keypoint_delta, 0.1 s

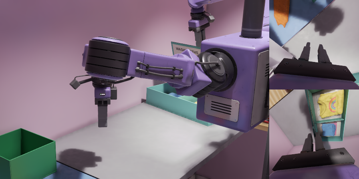R 318 307 1801, 18 97 14, -73 23 -64, 13. L -95 462 1173, 0 100 0, -9 0 100, 29. Base. Camera 625, 1 29 96, 100 -2 0

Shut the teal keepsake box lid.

R493502494504498502504499502 L500500500 B500500500
